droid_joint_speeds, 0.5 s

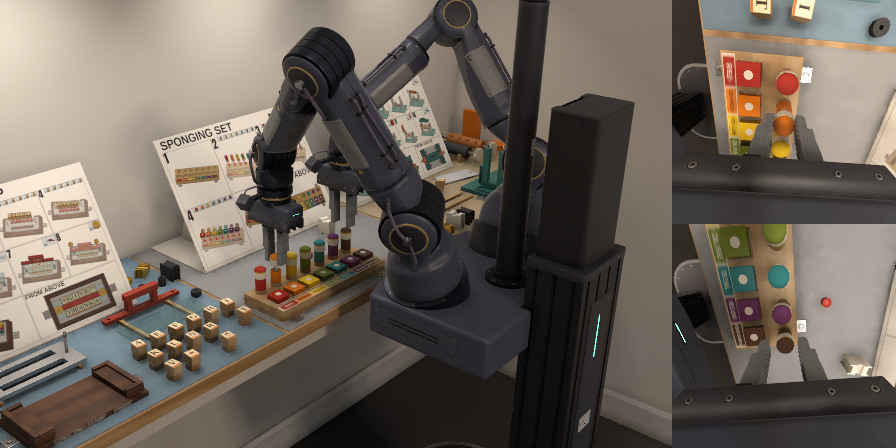R joints -29 43 20 105 -34 55 -20, 349 58 107, 0 0 -100, 100 1 0, 32. L joints 29 16 27 125 -40 47 -64, 350 261 87, 0 0 -100, 100 0 0, 24. Torso joints 485. Base. Camera -777 1362 840, 61 -69 -40, -75 -66 1

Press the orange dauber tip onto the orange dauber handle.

[0.00, 0.00, 0.00, 0.00, 0.00, 0.00, 0.00, 0.71, -0.04, 0.10, -0.07, 0.03, -0.14, -0.09, 0.12, 1.00, 0.000, 0.000, 0.000, 0.000]
